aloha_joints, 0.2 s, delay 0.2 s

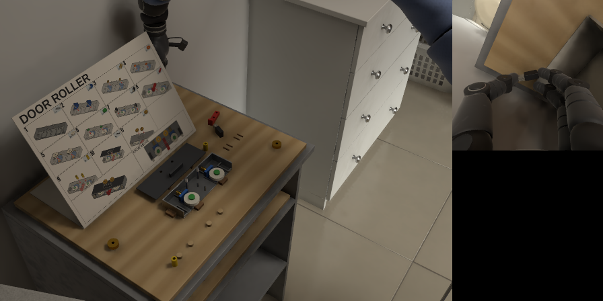R joints 4 119 -56 81 -37 38 37, 339 -1054 71, 7 3 -100, 69 72 7, 31, tips 0 -28 176, 15 28 179, -15 22 177. Torso joints 625. Base. Camera 956 56 1023, -44 -57 -69, -79 61 0
[0.067, 2.071, -0.981, 1.408, -0.650, 0.660, 0.648, 0.20, 0.000, -0.028, 0.176, 0.015, 0.028, 0.179, -0.015, 0.022, 0.177, 0.625, 0.000, 0.000, 0.000]

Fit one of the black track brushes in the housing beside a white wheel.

[0.203, 2.181, -1.140, 1.597, -0.588, 0.609, 0.647, 0.11, 0.000, -0.025, 0.176, 0.015, 0.022, 0.177, -0.015, 0.022, 0.177, 0.625, 0.000, 0.000, 0.000]
